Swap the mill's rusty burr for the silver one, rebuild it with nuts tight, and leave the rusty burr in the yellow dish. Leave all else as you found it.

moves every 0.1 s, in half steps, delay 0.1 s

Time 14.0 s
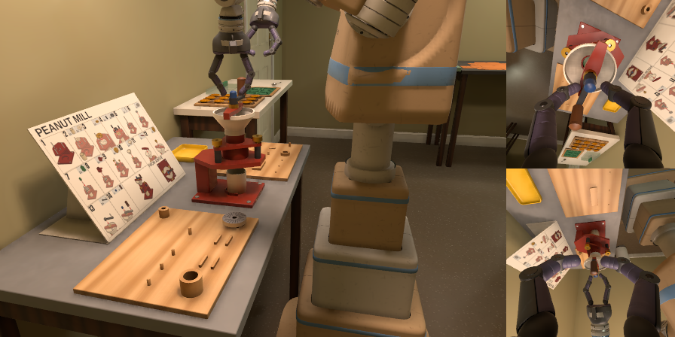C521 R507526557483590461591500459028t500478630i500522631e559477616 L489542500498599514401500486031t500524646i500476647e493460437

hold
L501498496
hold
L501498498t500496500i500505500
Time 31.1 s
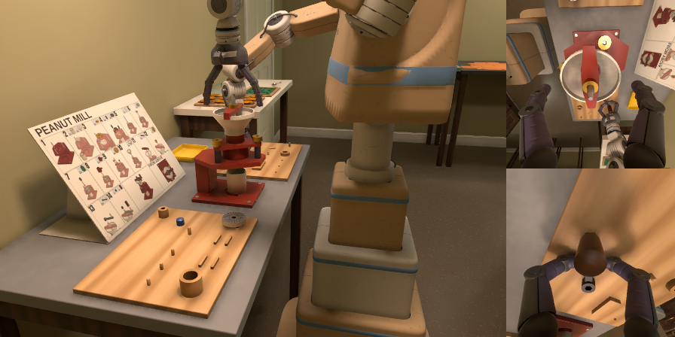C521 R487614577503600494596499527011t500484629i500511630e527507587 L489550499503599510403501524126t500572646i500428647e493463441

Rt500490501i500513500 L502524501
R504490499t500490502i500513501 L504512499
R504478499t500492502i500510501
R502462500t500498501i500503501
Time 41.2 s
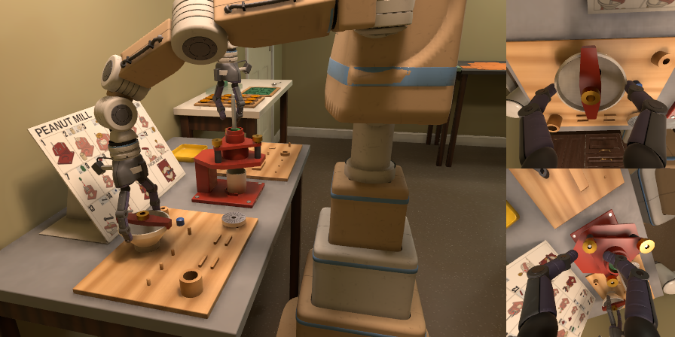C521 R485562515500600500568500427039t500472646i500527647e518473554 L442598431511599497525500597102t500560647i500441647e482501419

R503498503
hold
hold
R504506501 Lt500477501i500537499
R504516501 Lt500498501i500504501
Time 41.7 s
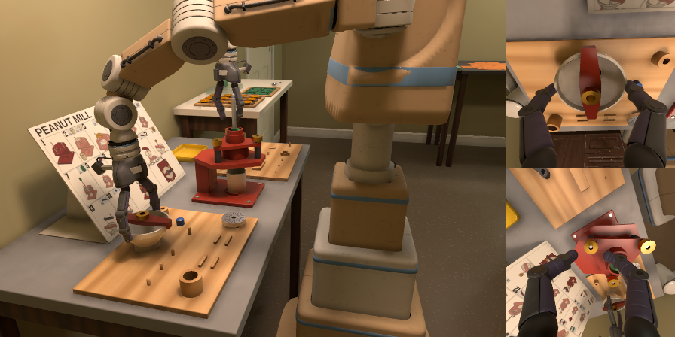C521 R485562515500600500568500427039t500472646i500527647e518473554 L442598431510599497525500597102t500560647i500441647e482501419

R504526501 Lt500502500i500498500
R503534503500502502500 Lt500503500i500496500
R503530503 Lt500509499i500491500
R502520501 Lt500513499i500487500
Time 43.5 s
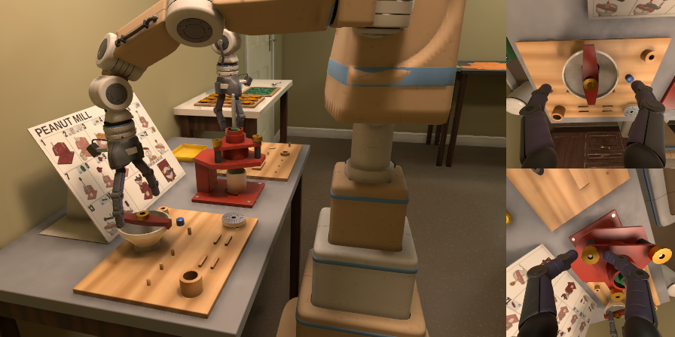C521 R485571515500600500568500426039t500472646i500527647e517479554 L441588432510599497525500597126t500572646i500429647e482493417

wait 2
Rt500501500i500498500 L504496501
R503498503t500505500i500495500
R503498503498498500500
Rt500505500i500495500
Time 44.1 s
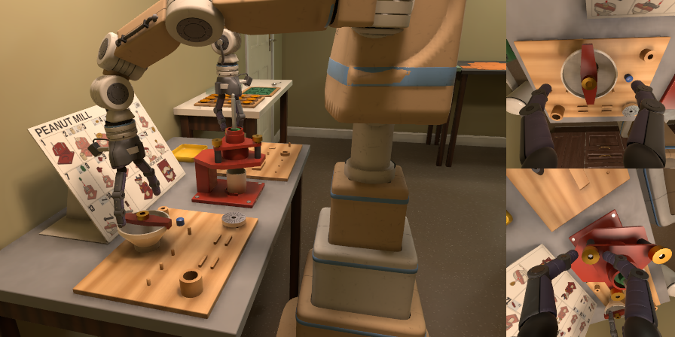C521 R485571515500600500568500426034t500474646i500525647e517479554 L441588432510599497525500597126t500572646i500429647e482493417

R502498501500494500500t500505500i500495500
R502498501500474500500t500505500i500495500
R502498501500450500500t500505500i500495500
R502496501500422500500t500505500i500500499
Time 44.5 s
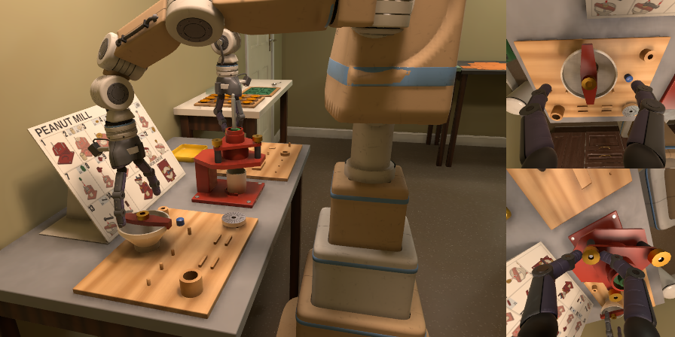C521 R485571516500600500577500437024t500480646i500521647e517478554 L441588432510599497525500597126t500572646i500429647e482493417

R504496501500402500500t500505498i500490497
R504496501500390500500t500515493i500475489
R504498501500388500500t500524488i500462480e506476484
R504496501500386502500t500526487i500462479
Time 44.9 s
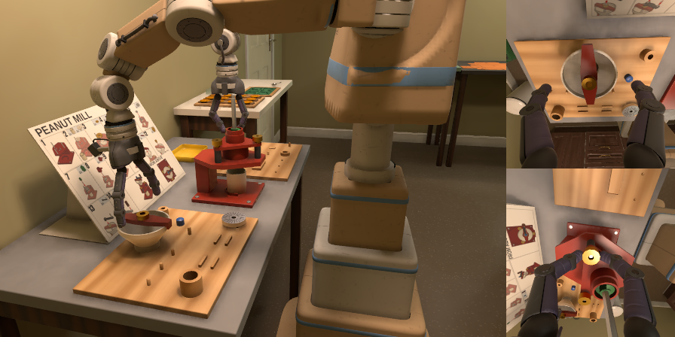C521 R485571515500600500600500504021t500481646i500519647e518473551 L441588432510599497525500597126t500572646i500429647e482493417

R502496501500386502500t500526487e502492493
R502496501500388500500e500502498
R502496501500388500500e498506500
R502496501500388500500e500502500
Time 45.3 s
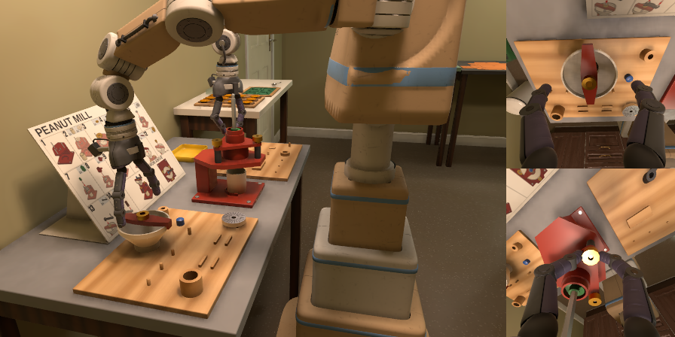C521 R485571515500600500564500577020t500482646i500518646e518472550 L441588432510599497525500597126t500572646i500429647e482493417

R505496503500388500500e500502500
R505496503500388500500e500502500
R503496503500388500500e498506500
R503496503500386500500e498506500
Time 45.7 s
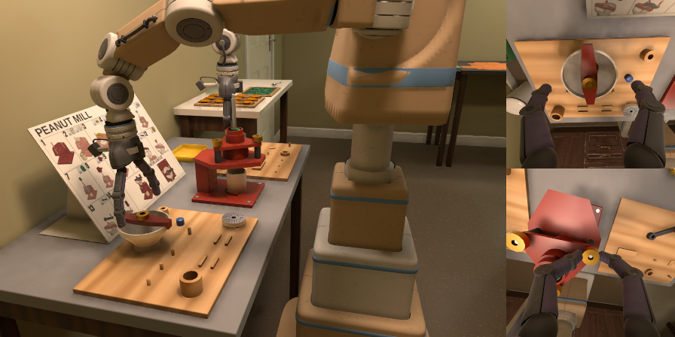C521 R485571515500600500486500599020t500482646i500518646e518472550 L441588432510599497525500597126t500572646i500429647e482493417

R503496503500388500500
R503496503500388500500
R503496503500398500500
R503496503500434500500
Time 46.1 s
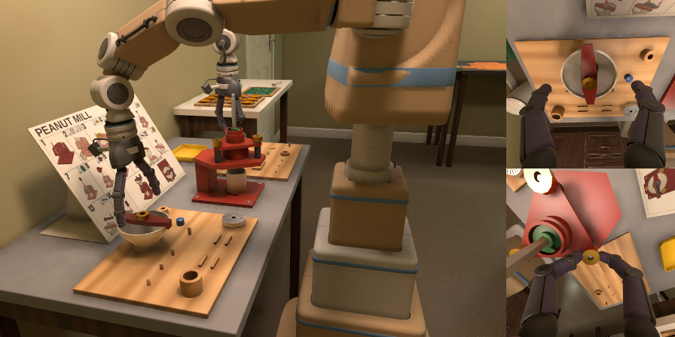C521 R485571515500600500418500557020t500482646i500518646e519469548 L441588432510599497525500597126t500572646i500429647e482493417

R503496503500474500500
hold
hold
R503496503500504500500t500520491i500471486
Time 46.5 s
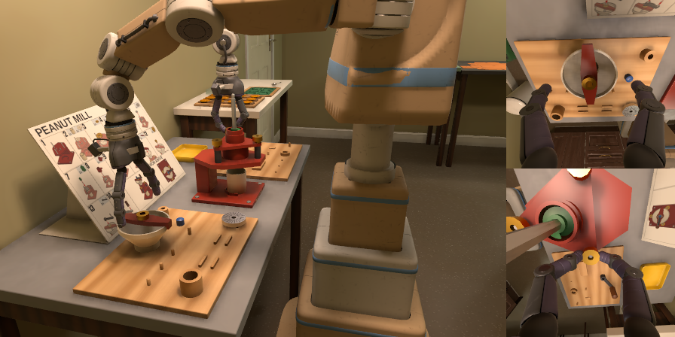C521 R485571515500600500408500539020t500482646i500518646e519468548 L441588432510599497525500597126t500572646i500429647e482493417

R503496503500508500500t500507498i500489497
R503496503500526500500t500499500i500501500
R503496503500550500500t500497500i500503500
R503498503500578500500t500496500i500505500
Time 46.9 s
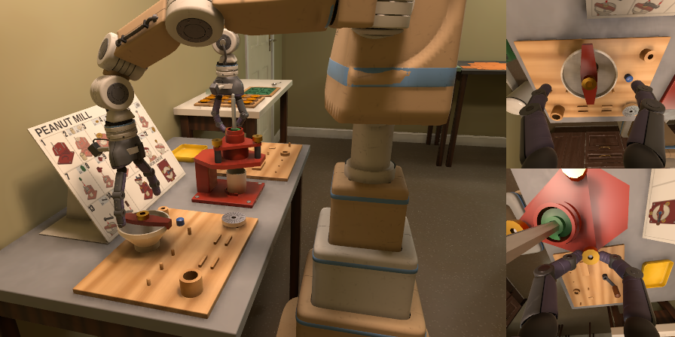C521 R485571515500600500414500551023t500480646i500519647e519469549 L441588432510599497525500597126t500572646i500429647e482493417

R502498501500602502500
R502498500500610502500t500498500i500503500
R504498499500612500500
R504498499498612500500t500498500
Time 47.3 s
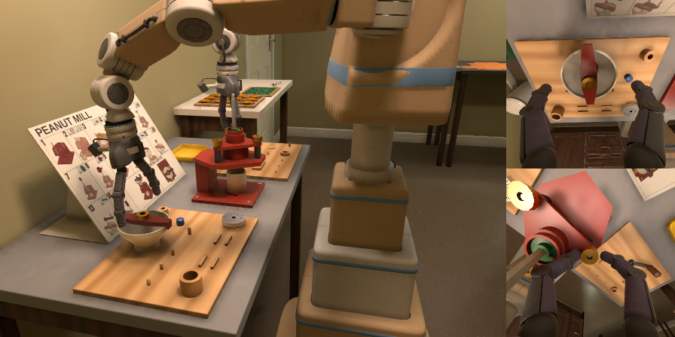C521 R485571516500600500470500595029t500478646i500523647e518474552 L441588432510599497525500597126t500572646i500429647e482493417

R502498500500614500500t500497500
R502498501500612500500t500499500
R504498501500612500500
R505498503500612500500i500501500e497520503
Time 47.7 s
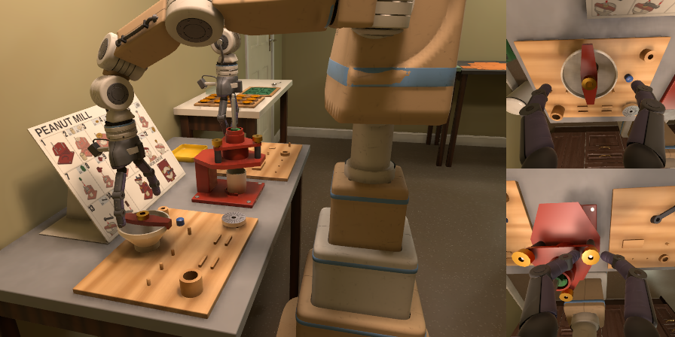C521 R485571515500600500560500580032t500475646i500524647e516480555 L441588432510599497525500597126t500572646i500429647e482493417

R504498501500612500500e499510494
R504498501500612500500e499504496
R502496501500612500500t500499500e499502496
R502496501500610500500e500500498
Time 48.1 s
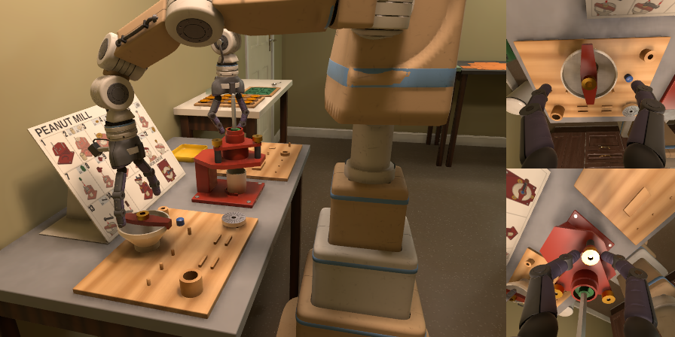C521 R485571516500600500598500519032t500476646i500524647e516481555 L441588432510599497525500597126t500572646i500429647e482493417

R504498501500612500500e500500492
R504498501500610500500e500502498
R502498501500604500500e499504496
R502498501500566500500
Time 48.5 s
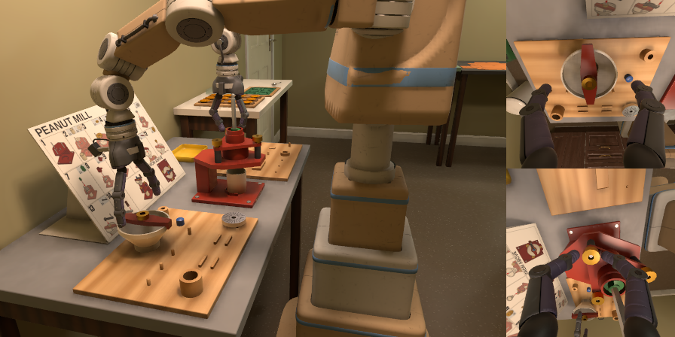C521 R485571515500600500581500441033t500475646i500524647e516481555 L441588432510599497525500597126t500572646i500429647e482493417

hold
hold
hold
Rt500505500i500495500
hold
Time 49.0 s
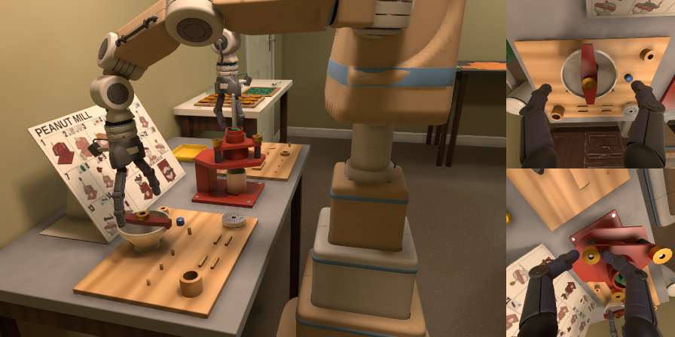C521 R485571515500600500568500427033t500475646i500524647e516481554 L441588432510599497525500597126t500572646i500429647e482493417

R504496501500498500500t500505500i500495500
R504496501500492500500t500505500i500495500
R503498503500474500500t500502500i500500499
R503498503500452500500t500505498i500492497
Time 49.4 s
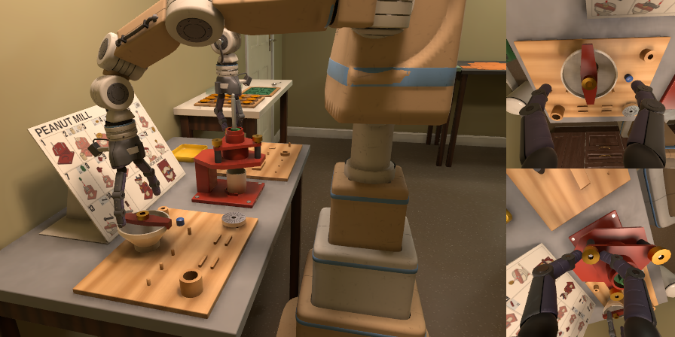C521 R485571515500600500571500430024t500480646i500520647e516480554 L441588432510599497525500597126t500572646i500429647e482493417

R504498501498422500500t500509496i500484494
R504498501500400500500t500513494i500478491
R502496501500390500500t500513495i500480492
R502496501500388500500i500480492
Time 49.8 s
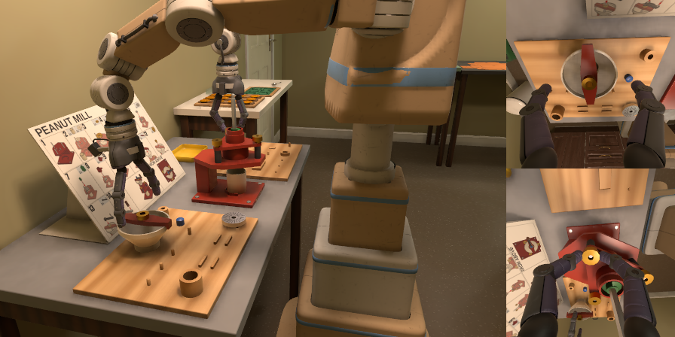C521 R485571515500600500599500484021t500481645i500518646e517477553 L441588432510599497525500597126t500572646i500429647e482493417

R502496501498388500500e507472486
R502496501499388502500
R502496501500388502500e504486491
R504496501500390500500e499502496
